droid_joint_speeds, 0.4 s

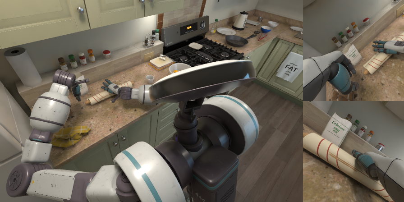R joints 73 31 -64 96 4 -61 66, 867 -58 901, 41 1 -91, 91 3 42, 33, tips 72 128 92, 37 172 126, 6 190 125. L joints 79 42 -43 104 49 -86 33, 789 195 1080, 1 0 -100, -98 18 -1, 28, tips 21 -34 154, 30 -82 155, 6 -82 154. Torso joints 487. Base. Camera -66 287 1796, 55 -45 -71, -60 -80 4

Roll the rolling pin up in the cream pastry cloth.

[0.01, -0.02, 0.00, -0.04, 0.01, 0.02, -0.01, 0.71, 0.000, 0.000, 0.000, 0.001, 0.000, 0.000, 0.000, 0.000, 0.000, 0.00, 0.00, 0.00, 0.00, 0.00, 0.00, 0.00, 0.76, 0.000, 0.000, 0.000, 0.000, 0.000, 0.000, 0.000, 0.000, 0.000, 0.000, 0.000, 0.000, 0.000]
